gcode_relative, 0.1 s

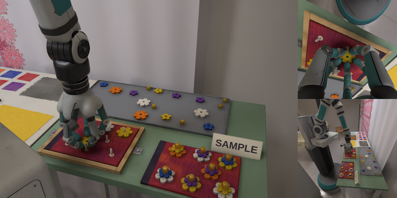R 364 123 35, 0 1 -100, 14 99 1, 30, tips 0 -23 145, 23 -8 146, 14 19 145, -14 18 145, -23 -8 146. Base. Camera 65 -366 491, 63 56 -53, 65 -76 -3

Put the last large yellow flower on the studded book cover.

G91 G1 X0.2 Y0.0 Z2.1 A0.0 B0.0 C0.0 S28.1
